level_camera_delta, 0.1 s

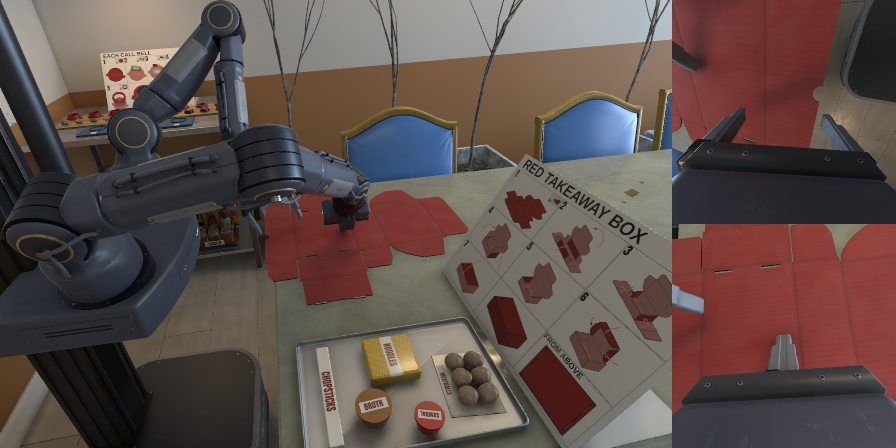R -9 552 881, -8 83 55, 99 0 16, 0. L -184 549 913, 34 94 5, -93 34 -14, 110. Base. Camera 571, -3 52 85, 100 5 0

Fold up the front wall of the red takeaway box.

R500507499499500500500 L500500500 B500500500
